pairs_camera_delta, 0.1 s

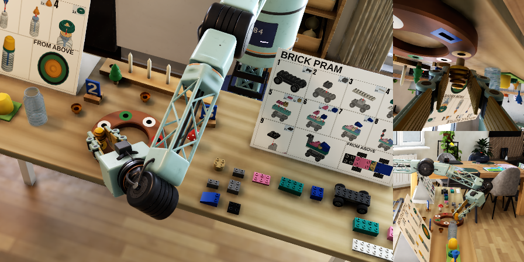R -258 17 1336, -48 -37 79, -87 31 -39, 35. Camera 1123, 10 -64 -76

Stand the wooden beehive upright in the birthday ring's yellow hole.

position x=+1 y=+0 z=+1 rotation rx=+2.2 ry=-0.9 rz=+1.1 grip=-6
